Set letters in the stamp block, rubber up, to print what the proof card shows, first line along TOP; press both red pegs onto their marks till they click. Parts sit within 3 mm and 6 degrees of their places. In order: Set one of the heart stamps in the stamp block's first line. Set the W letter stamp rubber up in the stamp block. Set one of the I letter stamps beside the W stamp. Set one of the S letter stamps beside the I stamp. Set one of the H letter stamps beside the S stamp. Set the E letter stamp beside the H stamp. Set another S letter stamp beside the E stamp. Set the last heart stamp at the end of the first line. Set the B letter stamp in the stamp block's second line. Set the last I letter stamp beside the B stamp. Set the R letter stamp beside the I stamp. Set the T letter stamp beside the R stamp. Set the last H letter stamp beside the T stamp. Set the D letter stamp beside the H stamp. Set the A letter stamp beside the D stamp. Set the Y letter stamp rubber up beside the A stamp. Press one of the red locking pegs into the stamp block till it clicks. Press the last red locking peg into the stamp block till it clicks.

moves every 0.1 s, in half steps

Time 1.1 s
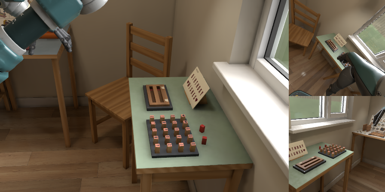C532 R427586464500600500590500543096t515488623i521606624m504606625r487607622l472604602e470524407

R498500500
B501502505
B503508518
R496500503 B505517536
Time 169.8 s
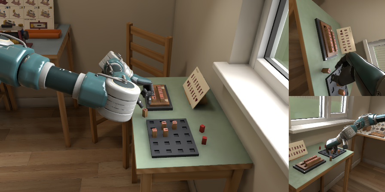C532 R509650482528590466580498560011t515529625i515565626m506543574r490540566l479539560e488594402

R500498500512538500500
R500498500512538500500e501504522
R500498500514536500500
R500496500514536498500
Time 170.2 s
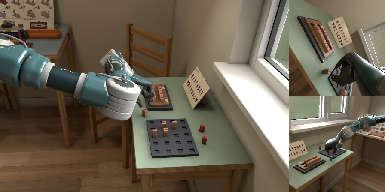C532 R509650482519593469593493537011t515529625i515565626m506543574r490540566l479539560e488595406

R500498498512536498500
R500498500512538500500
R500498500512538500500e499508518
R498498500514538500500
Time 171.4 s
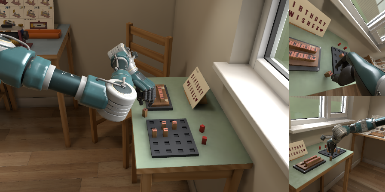C532 R509650482502599488591493458011t515529625i515565626m506543574r490540566l479539560e485603416

R498502498514538500500e506486511
R498504498512538500500e508480511
R500506498512534500500e507480509
R498512500510526501500e505486507
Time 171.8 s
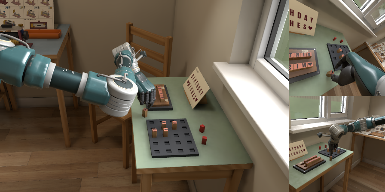C532 R509651482500600497577498436011t515529625i515565626m506543574r490540566l479539560e486600418

R498514498506518499500e503492504
Re501496504
hold
hold
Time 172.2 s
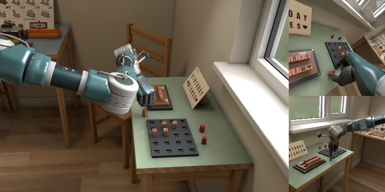C532 R509653482500600500571500430011t515529625i515565626m506543574r490540566l479539560e486599418

R498500500
hold
R494504499
R492510497e502496500
R492514497e504490499
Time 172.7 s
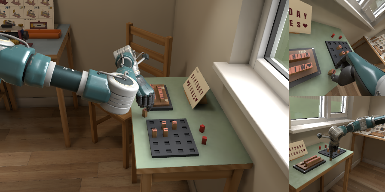C532 R509654482500600500571500430011t515529625i515565626m506543574r490540566l479539560e486599418

R496514499e504490501
R498514500e501498504
R498514500
hold
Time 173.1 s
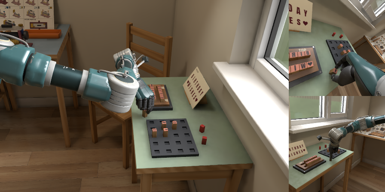C532 R509658481500600500571500430011t515529625i515565626m506543574r490540566l479539560e487598418

hold
hold
Rt499506500i500494500
hold
Rt500506500i501493500
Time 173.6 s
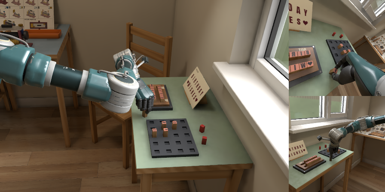C532 R509658481500600500571500430005t515533625i515561626m506543574r490540566l479539560e487598418

Rt500502499i500497499
Rt501506498i501493498m500500499r500500499l500500499
Rt501511496i501490496m500500497r500500497l500500497
R496492501l501500497
